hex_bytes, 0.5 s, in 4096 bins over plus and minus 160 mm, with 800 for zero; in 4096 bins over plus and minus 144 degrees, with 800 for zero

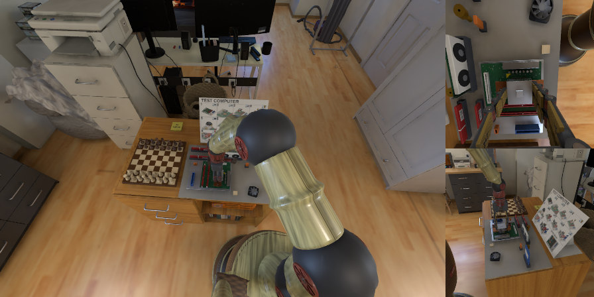R -23 878 408, 1 100 0, -6 0 -100, 55. Camera 964, 0 84 55, 100 0 0

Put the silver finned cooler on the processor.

8017FC8B4800800800A6E
